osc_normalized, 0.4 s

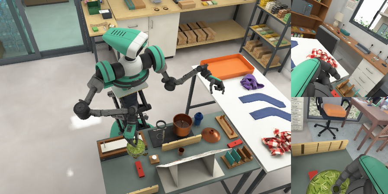R 527 -219 198, 24 16 -96, 56 -83 0, 7, tips 14 30 124, 16 60 125, 7 45 63, -10 43 56, -22 42 51. L 507 447 327, 75 -50 -42, -58 -81 -6, 40, tips 15 -9 125, 15 -84 126, 6 -44 74, -10 -40 66, -22 -40 60. Base. Camera 1293 -584 1466, -61 35 -71, 49 87 1

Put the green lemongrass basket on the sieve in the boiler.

[-0.058, 0.562, 0.188, -0.003, 0.012, 0.575, 1.00, 0.000, 0.000, 0.000, 0.000, 0.000, 0.000, 0.000, 0.000, 0.000, 0.000, 0.000, 0.000, 0.000, 0.000, 0.000, 0.188, -0.096, -0.567, 0.026, 0.140, -0.193, 0.16, 0.000, 0.000, 0.000, 0.000, 0.000, 0.000, 0.000, 0.000, 0.000, 0.000, 0.000, 0.000, 0.000, 0.000, 0.000, 0.000, 0.000, 0.000]
